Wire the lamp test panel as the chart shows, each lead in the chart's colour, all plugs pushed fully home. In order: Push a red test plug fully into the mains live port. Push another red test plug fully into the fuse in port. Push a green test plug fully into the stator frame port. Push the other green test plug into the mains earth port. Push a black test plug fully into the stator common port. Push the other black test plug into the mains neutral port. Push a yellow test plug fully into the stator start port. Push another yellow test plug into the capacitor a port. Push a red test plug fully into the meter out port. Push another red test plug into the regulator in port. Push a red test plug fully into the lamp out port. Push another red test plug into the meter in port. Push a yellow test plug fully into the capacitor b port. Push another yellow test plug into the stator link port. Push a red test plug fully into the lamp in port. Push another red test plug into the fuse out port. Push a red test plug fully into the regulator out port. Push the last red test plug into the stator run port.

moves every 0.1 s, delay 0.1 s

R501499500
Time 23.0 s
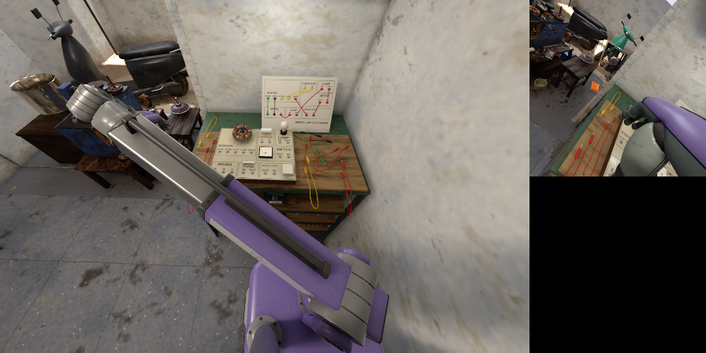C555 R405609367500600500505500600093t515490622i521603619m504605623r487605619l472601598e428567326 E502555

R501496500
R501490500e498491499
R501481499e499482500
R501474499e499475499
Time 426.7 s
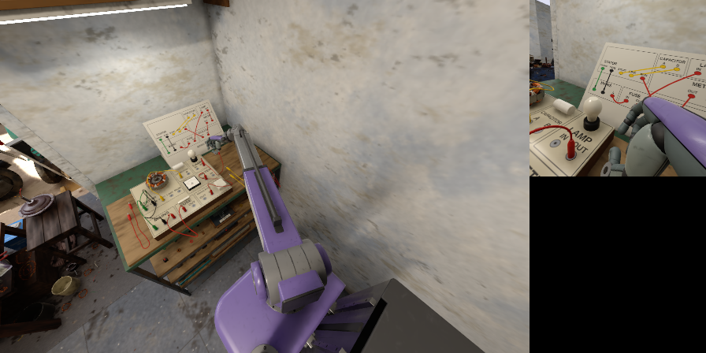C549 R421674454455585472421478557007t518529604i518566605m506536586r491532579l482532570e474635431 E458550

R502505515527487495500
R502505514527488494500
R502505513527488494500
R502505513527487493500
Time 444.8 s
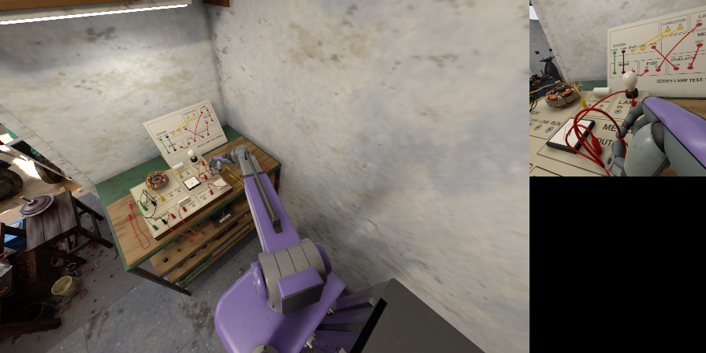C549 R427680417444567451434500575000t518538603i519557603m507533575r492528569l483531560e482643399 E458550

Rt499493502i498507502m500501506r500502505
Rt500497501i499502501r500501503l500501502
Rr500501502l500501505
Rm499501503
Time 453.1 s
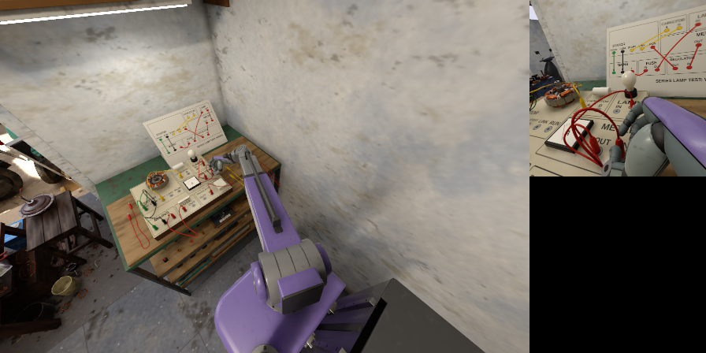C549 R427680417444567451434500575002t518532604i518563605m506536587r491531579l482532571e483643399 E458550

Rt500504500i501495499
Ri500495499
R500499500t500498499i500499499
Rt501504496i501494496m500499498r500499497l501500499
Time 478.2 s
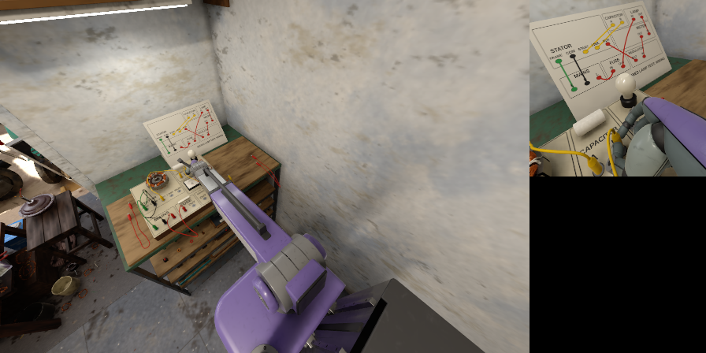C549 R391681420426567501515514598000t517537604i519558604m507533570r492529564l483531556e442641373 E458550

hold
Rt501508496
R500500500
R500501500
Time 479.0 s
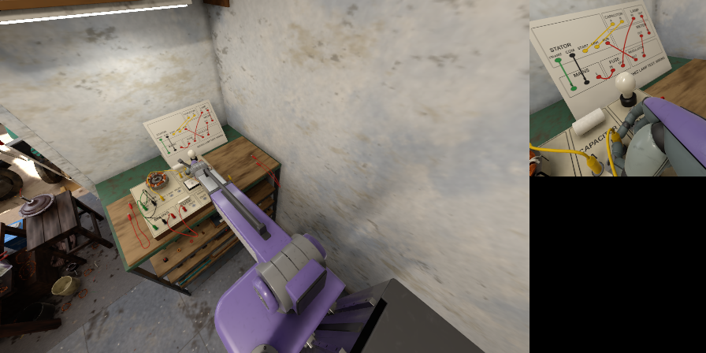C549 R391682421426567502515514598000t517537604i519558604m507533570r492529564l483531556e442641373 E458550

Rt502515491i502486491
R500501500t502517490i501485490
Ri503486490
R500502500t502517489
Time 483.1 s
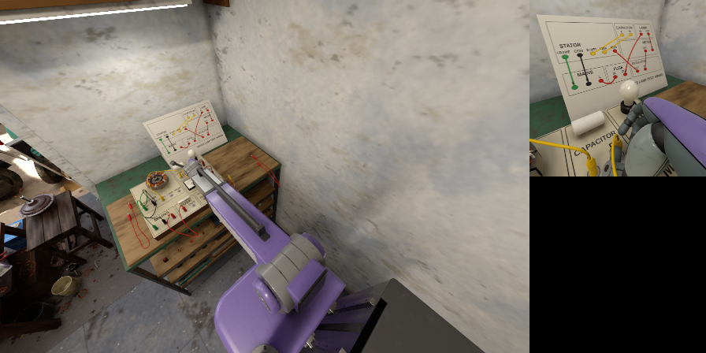C549 R391680421439579509515500599004t517532604i518564605m506536587r492531578l481532571e437638370 E458550

Ri501495499
Rt500497500i500495499
Ri500495498
Rt501504497i501494496m500500498r500500498l501500498
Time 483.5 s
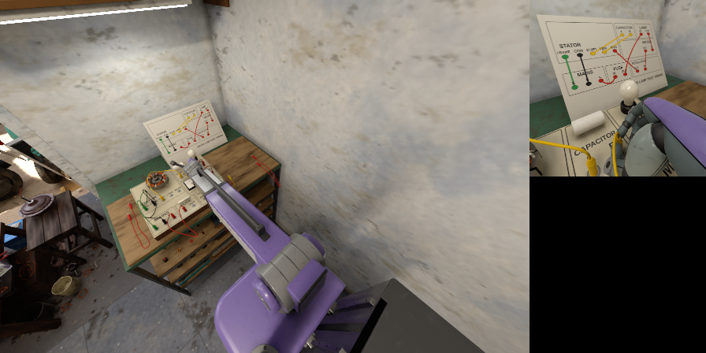C549 R391680421439579509515500599000t517535604i519559604m506536587r492531578l481532571e437638370 E458550

Rt501512495i502491494m500498496r500499496l502499496
Rt501510496i502493496m500498496r500499496
Rt501510496m500498496r500499496l502500496
Rt501510494i501492495m500498496r500499496l502500496
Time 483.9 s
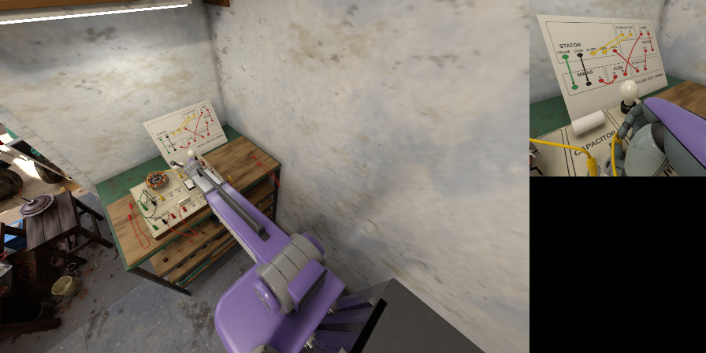C549 R391680421439579509515500599000t518535604i519556603m506535584r492531576l482531568e437638370 E458550

Rt500511494i500491494m501499496r500499496l502500496
Rt501513492i501489492m501499496r500499496l501499496
Rt501515490i502487491m500499496r500499496l501499496
R501500500t501518488i502485489m500499496r500499496l500499496
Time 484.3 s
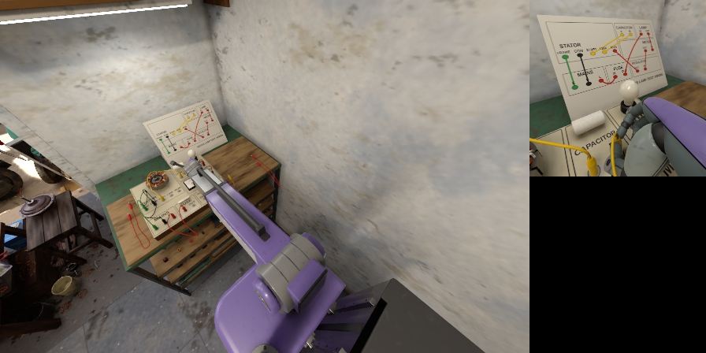C549 R391680421439579509515500599000t519536605i520556603m507533579r492529571l483531562e437638370 E458550

R501501500t501519486i503484487m500499496r500499496
R501502500t501520486i503483487m500499496r500499496l500501498
R501503500m500500497r500500496
R501504500m500500497l501501499
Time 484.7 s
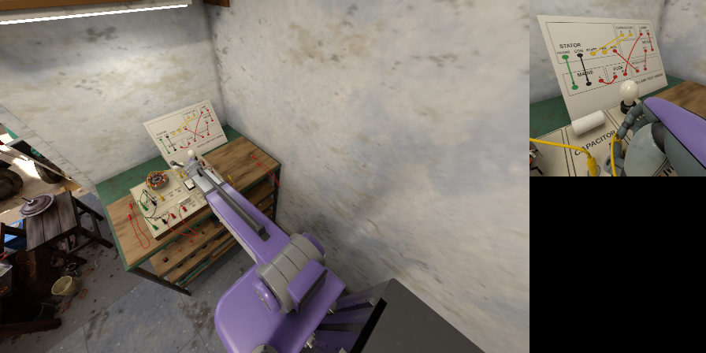C549 R391680421439579509515500599000t519536605i520556603m507532574r492528567l483530558e437638370 E458550

R501504501
R501505501
hold
R501505500
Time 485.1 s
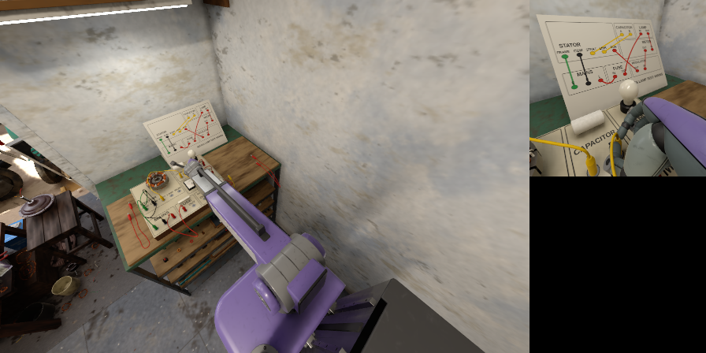C549 R391681421439579509515500599000t520536605i520555603m507532571r492528565l483531557e437638371 E458550

R501506500
R500507500
R500507501
R500508501
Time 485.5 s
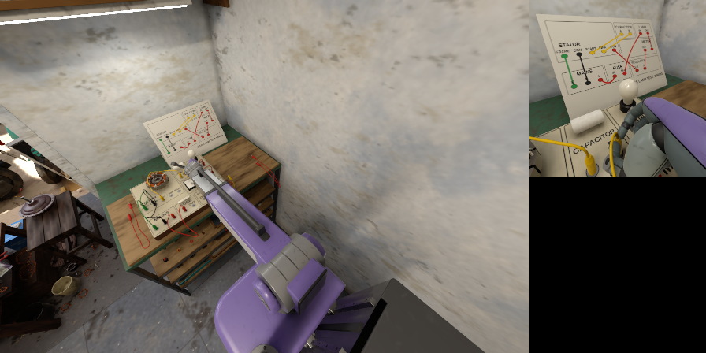C549 R392681421439579509515500599000t520536605i520555602m507532571r492528565l483531557e437639371 E458550

R501509500
R501509500
R500506500
hold
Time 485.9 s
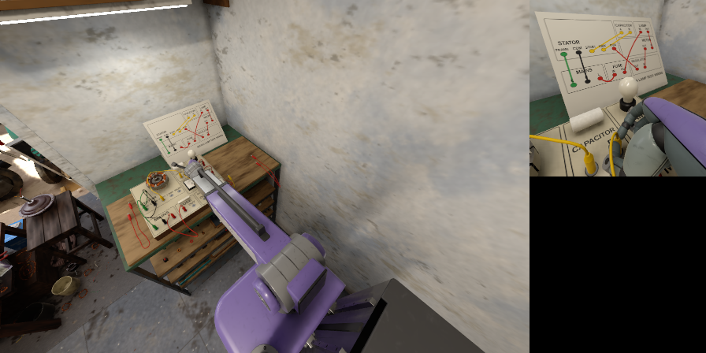C549 R392682421439579509515500599000t521536605i520555602m507532571r492528565l483531557e437640370 E458550

hold
R500503500
R500500500
R500497500
R500496500t500520486i503484488m500501499
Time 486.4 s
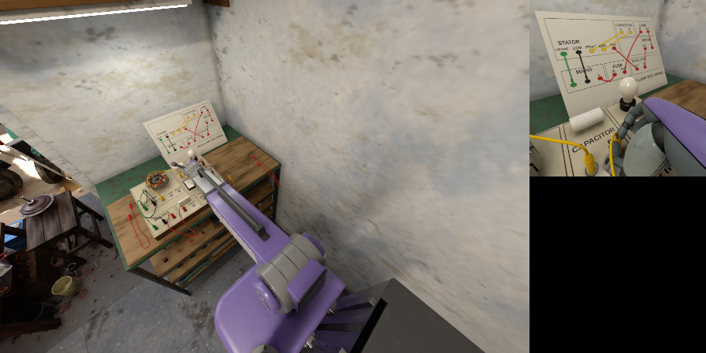C549 R392682421439579509515501599000t520536605i520555603m507532571r492528565l483531557e437639370 E458550

R501496500t499515490i502489492m500501503r499501502l500500502
Rt499505496i500500499m500502509r499500503l500500505
Rt498496498i498508501m499503513r499502508l499501511
Rt498494499i498509502m500501506l500501508
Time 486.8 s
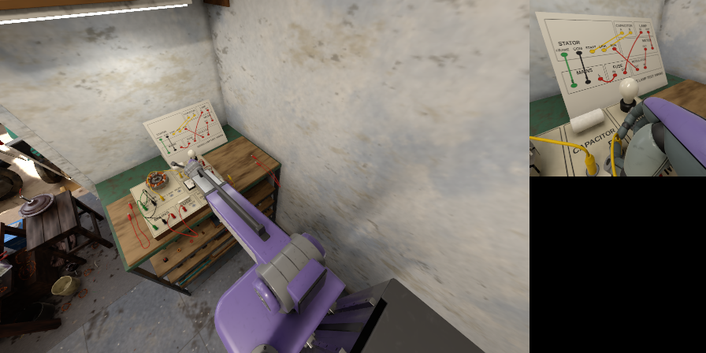C549 R392681421439579509515500599000t519536605i519557603m507533576r492529568l483531560e438639370 E458550

Rt498493500i498509502m500501503r500501504l500501505
Ri499504501m500501503r500501503l500501502
Rt500498500i500501500r500501503l500501502
Rt501498500i500501500m500501503r500501503l500501502
R503498499i500501500m500501503l500500504
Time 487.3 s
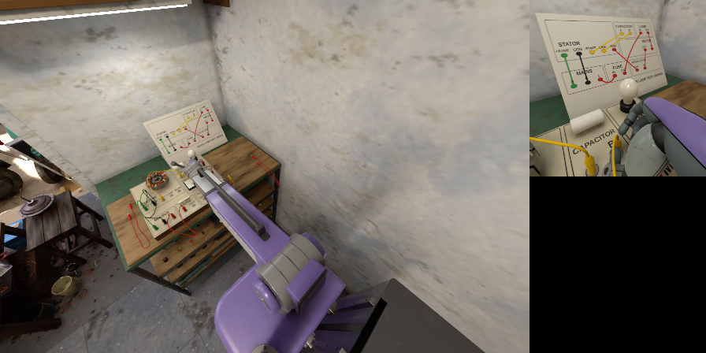C549 R392681421439579509515500599006t517529604i518566605m507535584r491531576l482532567e438639370 E458550

R506496499i499500500
R512491498i500499500
R518487497
R526485494t500501500
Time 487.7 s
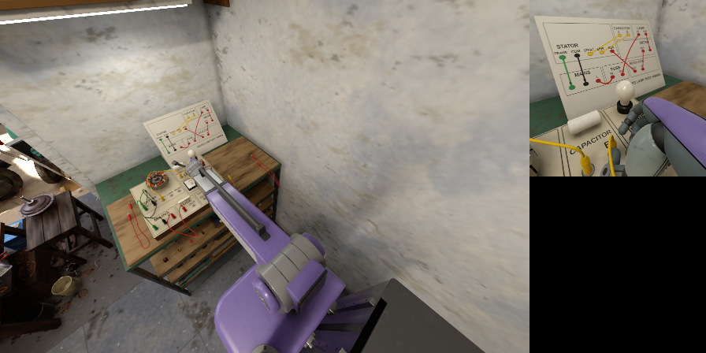C549 R395679420439579509515500599008t518528604i518566605m507536586r491531578l482532570e439637370 E458550

R529486492
R521491493
hold
hold
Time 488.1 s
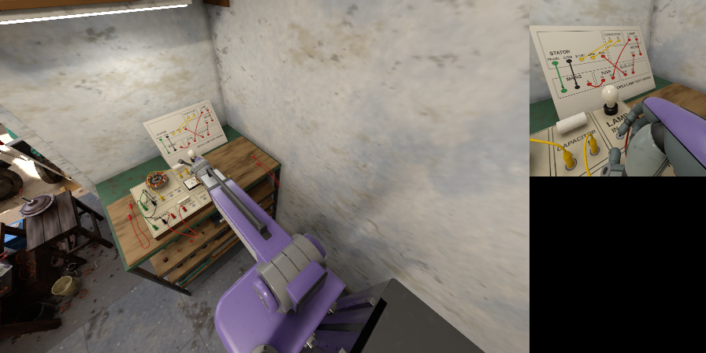C549 R404675418439579509515500599007t518529604i518566605m507536586r491531578l482532570e448633366 E458550

hold
hold
R501491500
R503481500501499500500
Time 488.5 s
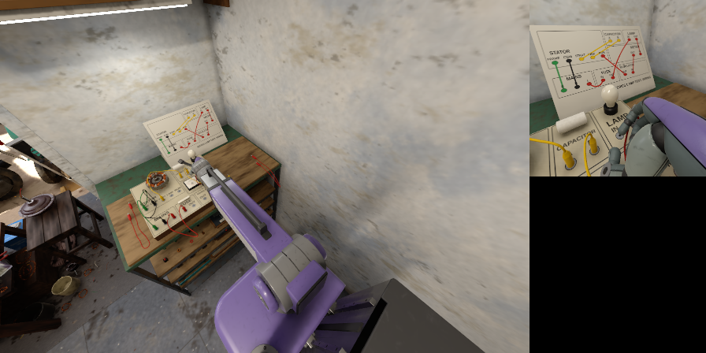C549 R403675418439579509515500599007t518529604i518566605m507536586r491531578l482532570e448633366 E458550

R511468500501497498500
R522462500501494497500
R541466501502490495500
R558477501503486493500
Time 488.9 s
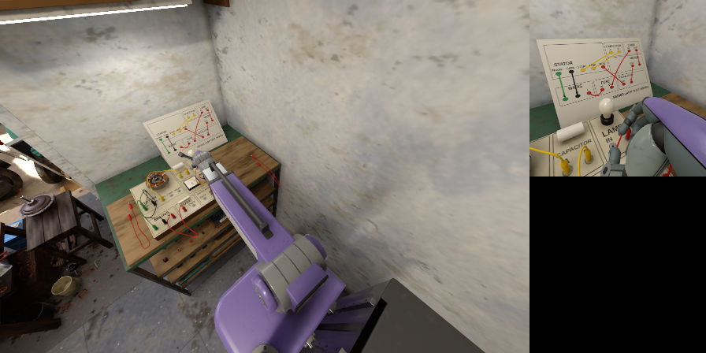C549 R408664418441580507511499599007t518529604i518566605m507536586r491531578l482532570e452624366 E458550

R567486501504483491500
R570491502504482490500
R570496504505481490500
R570498505505480490500
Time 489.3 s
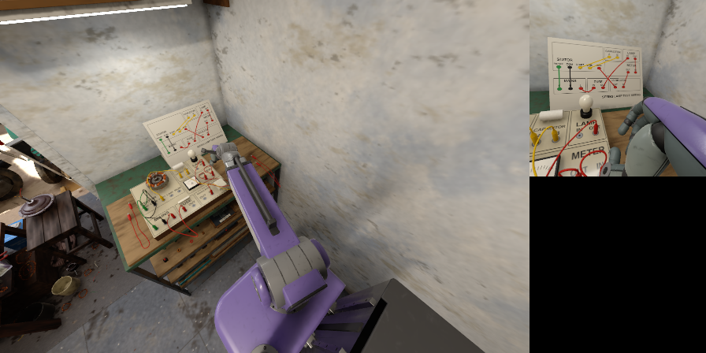C549 R432657418450586500489494599007t518529604i518566605m507536586r491531578l482532570e475617369 E458550

R570500504505479490500
R570500503505480490500
R569502501505481491500
R569505499505483492500
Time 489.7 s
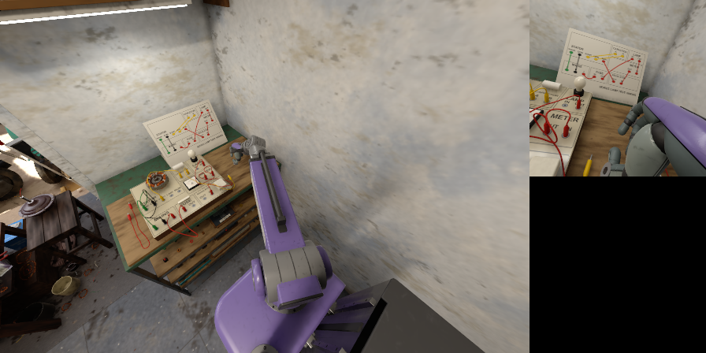C549 R464657419464593494458490590007t518529604i518566605m507536586r491531578l482532570e498615373 E458550

R561509499504486493500
R551513499503489494500
R536516500502492496500
R522516500501495497500
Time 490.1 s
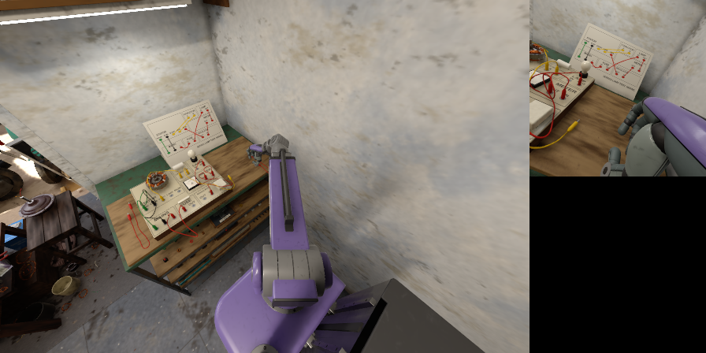C549 R485660419472596494443489581007t518529604i518566605m507536586r491531578l482532570e518616376 E458550

R510510500
hold
hold
R500500500
hold
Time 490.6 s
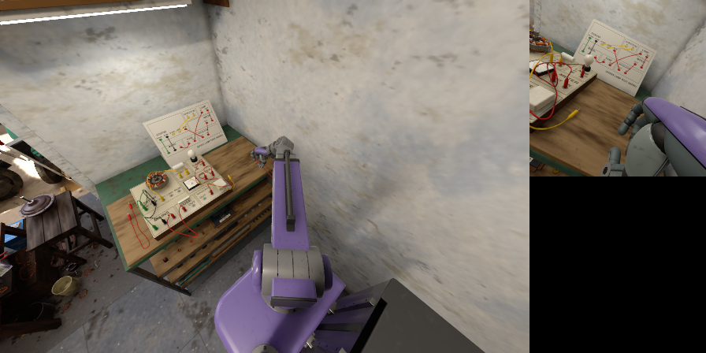C549 R491665419475596493439489578007t518529604i518566605m507536586r491531578l482532570e523619377 E458550

hold
hold
R499500500
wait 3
R493501498498500499500
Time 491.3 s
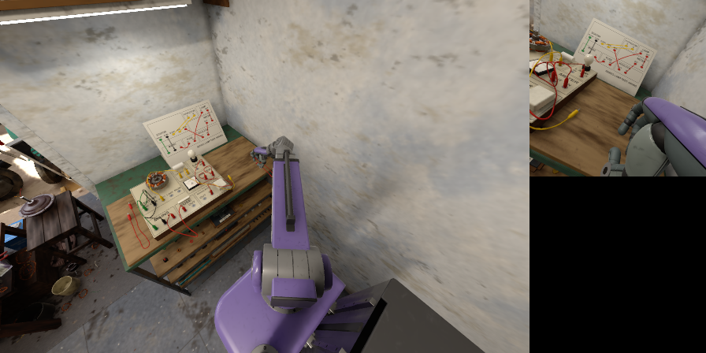C549 R491665419475597493439489579007t518529604i518566605m507536586r491531578l482532570e522619377 E458550

R485503496496499497500
R475506494493499493500
R468508492490498489500
R461509491487497484500
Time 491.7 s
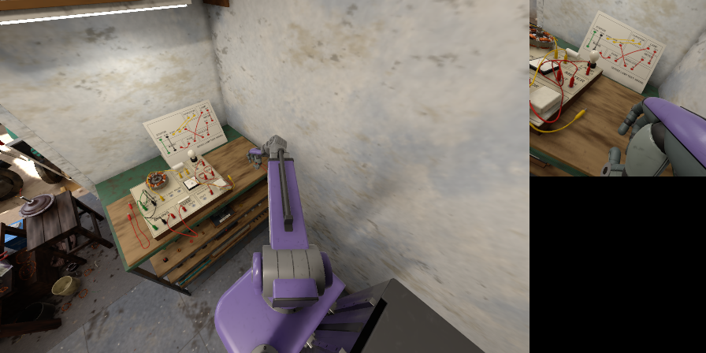C549 R484667417481597486438499578007t518529604i518566605m507536586r491531578l482532570e517618379 E458550

R458509491485496480500
R457510491486495478500
R458510491488494479500
R463511491490494482500
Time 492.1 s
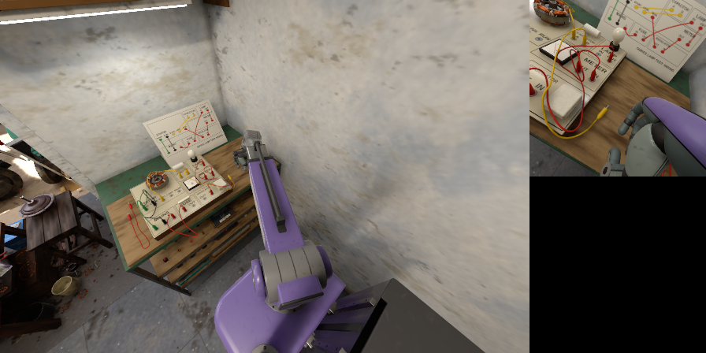C549 R471671413505595469437527573007t518529604i518566605m507536586r491531578l482532570e494615386 E458550

R468512492492495486500
R481515495495497491500
R492515498498498495500
R499511499
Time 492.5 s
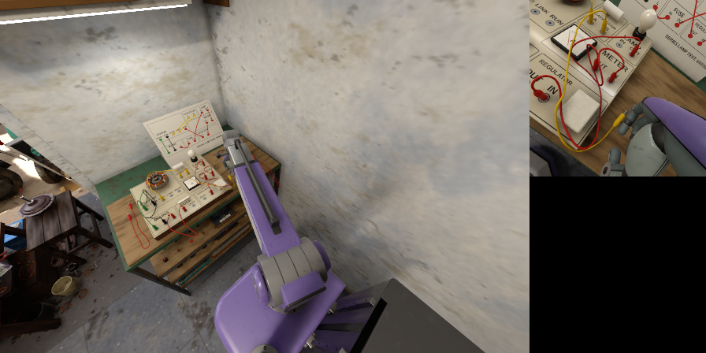C549 R459676410527587459441548565007t518529604i518566605m507536586r491531578l482532570e474618391 E458550

hold
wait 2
R501499500
hold
R501499500
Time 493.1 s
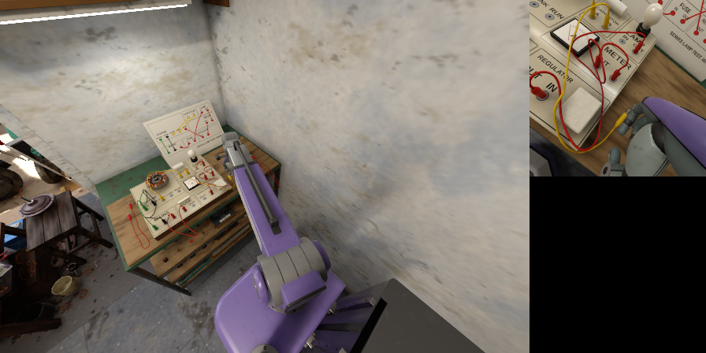C549 R458678410528587459441549564007t518529604i518566605m507536586r491531578l482532570e473620391 E458550

R501498500
hold
R501499500
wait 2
Rt504502501i500503501m499501502
Rt524514503i498520507m499507514r499502504l500501502
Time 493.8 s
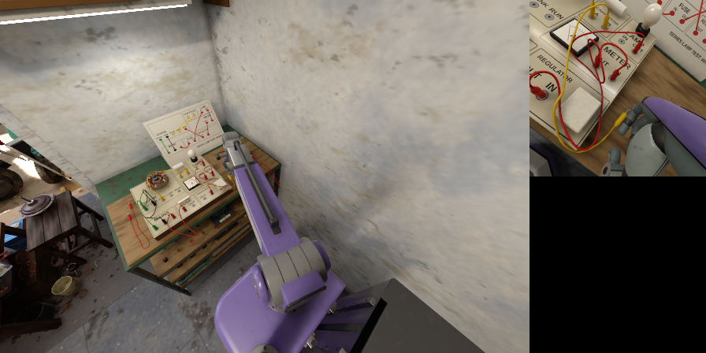C549 R459678410528587459441549564007t518529604i518566605m507536586r491531578l482532570e473620392 E458550

Rt542531496i502549504m497548536r496523531l497506514
Rt543547483i504559494m496586526r491570538l487536532
Rt522554471i507552480m499596498r493593516l479573519
Rt497547471i508527483r495584484l481578494
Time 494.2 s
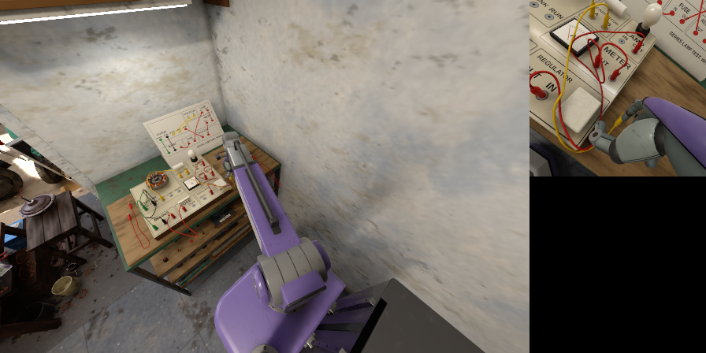C549 R459678410528587459441549564024t560556603i518611611m503580622r487556610l479541588e473620392 E458550

Ri506511490l489551480
Rt491512492i503502499m501506495r500517487l498519486
Rt496500503i502494507m501485510r500497503l500503497
Rt494489513i502487513m501431518r503455523l502485512
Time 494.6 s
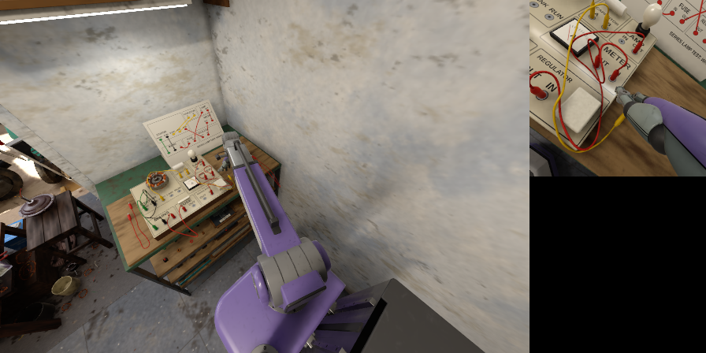C549 R459678410528587459441549564024t559601575i526638594m504643604r482638596l460616585e473620392 E458550

Rt487482518i502478517m501397487r506407508l510443517
Rt478480514i502483512m501410459r508401470l518420494
Rt481488506m501453453r508434450l517432472
Rt489494502i500492504l514467468
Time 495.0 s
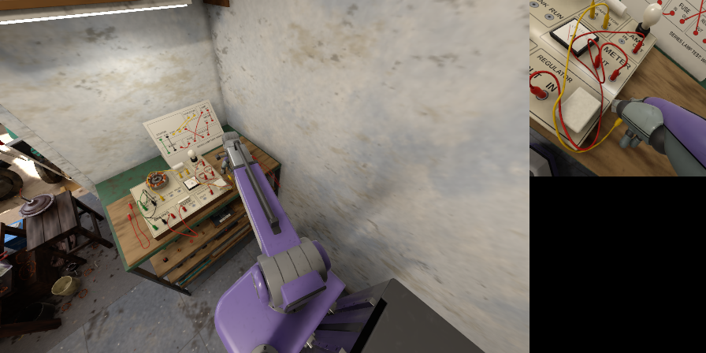C549 R459678410528587459441549564000t548589590i529621610m505555613r485569617l466581602e473620392 E458550

Rt496497502m500497491
Rt500497501m500499497r500499497
R501505499r500500499l501499497
R501515499t500498500m500500499
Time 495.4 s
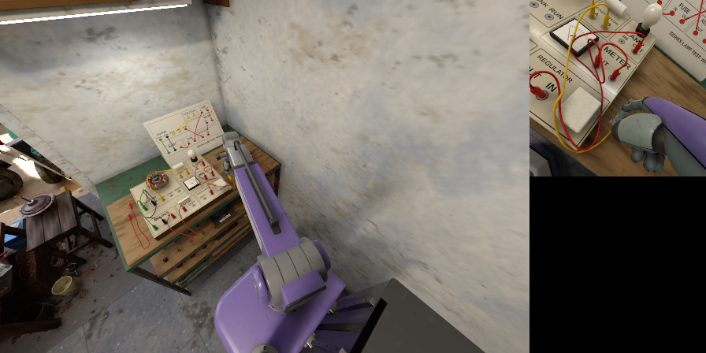C549 R459678410528587459441549564000t533580594i529611615m506529575r492526569l480530570e473620392 E458550

R501520500l501500497
R500518500l501500497
R500512500
R500507499l501500498
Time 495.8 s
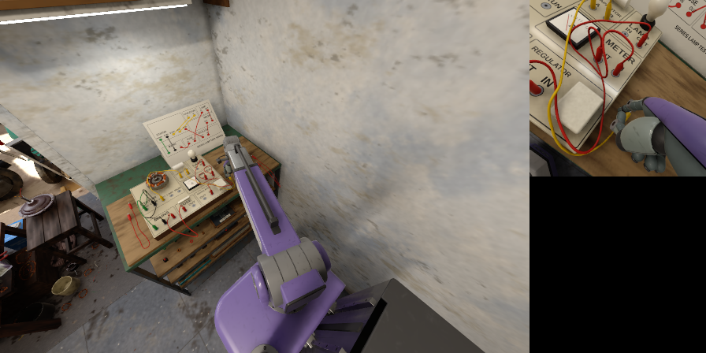C549 R459685410528587459441549564000t533578594i529611615m506529574r492526568l481529567e473625392 E458550

R503503501
R507501504l501500499
R510500506
R511499507
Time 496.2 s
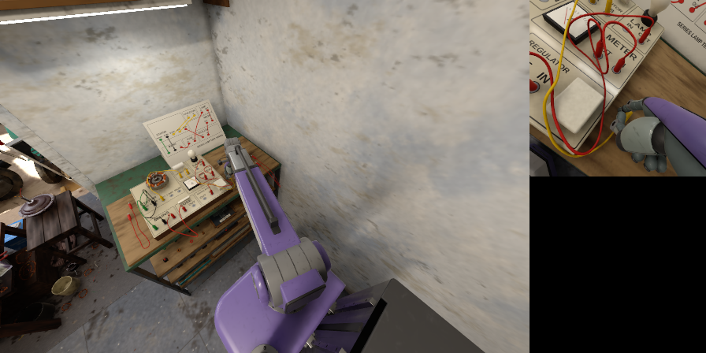C549 R460687411528587459441549564000t533578594i529611615m506529574r492526568l481529565e474627392 E458550

R511499507
R511499507
R511499507
R511499508
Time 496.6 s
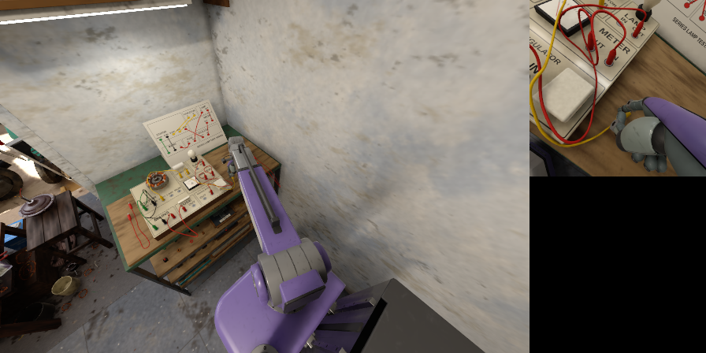C549 R464687413528587459441549564000t533578594i529610615m506529574r492526568l481529565e477627395 E458550

R507498505
R501496500
R498490498
R499482498
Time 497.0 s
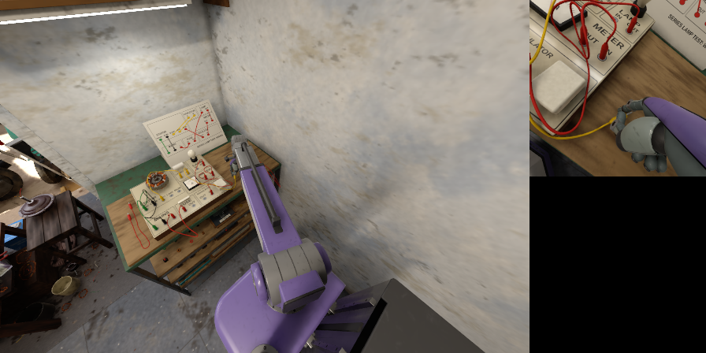C549 R466686415528587459441549564000t533578594i529610615m506529574r492526568l481529565e479627397 E458550

R500475499
R500471499
R500476499
R501486500
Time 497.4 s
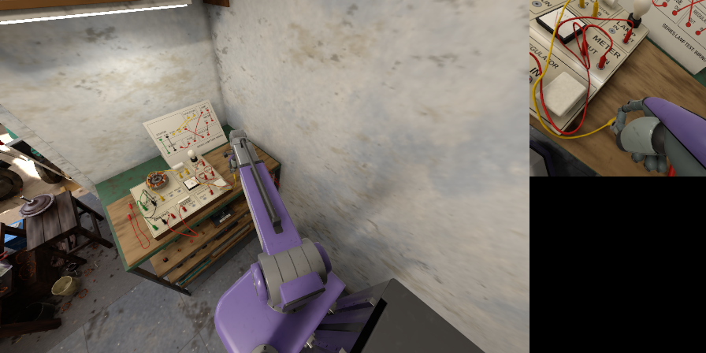C549 R466679415528587459441549564000t533578594i529610615m506529574r492526568l481529565e479620396 E458550

R501496500
hold
hold
hold
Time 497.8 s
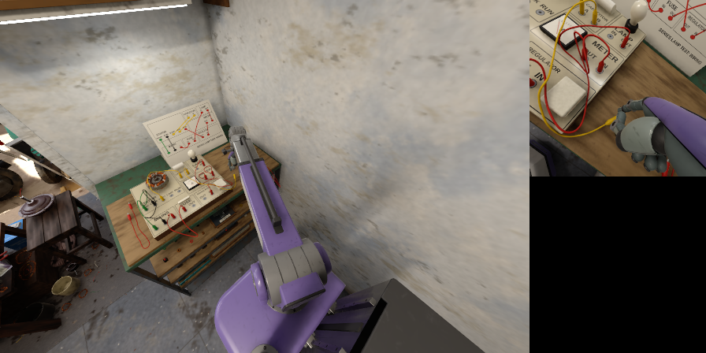C549 R466674415528587459441549564000t533578594i529610615m506529574r492526568l481529565e479617396 E458550

hold
Rt500493508i498499501m500500501
Rt497471522i494497502m500502504r499501502
Rt491441528i491495502m501503507r499502504l501501502
Rt487428520i492494502m501506510r499504508
Rt487441507i493496501m501504507l501503505
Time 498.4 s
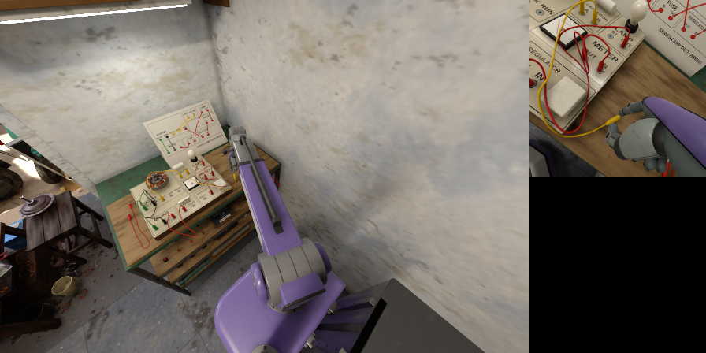C549 R466675415528587459441549564003t530551616i523608617m506530578r492527570l481529565e479617396 E458550

Rt490464499m500504506
Rt494484497r500501502l500502503
Rr500501501
R500498499t499500499i499498501l501501501
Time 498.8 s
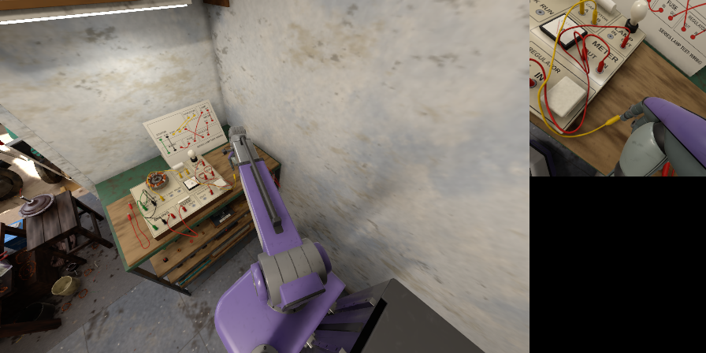C549 R466675415528587459441549564063t516492623i516604618m507535586r491530577l481532569e479617396 E458550

R500493499t500505500i499495502
R500488500t500508500i499492502
R498487502502495503500t500510500i500491503
R495491504505490505500t500510499i500491502
